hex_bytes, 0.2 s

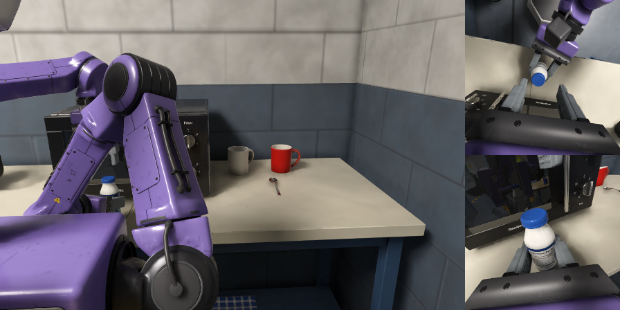R -316 356 774, 21 30 93, 97 0 -22, 42. L -327 239 764, 1 100 0, -100 1 -6, 58. Camera 423, 0 29 96, 100 0 0

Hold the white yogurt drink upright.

800800800800800800A617F27E48567FE7FF81F620
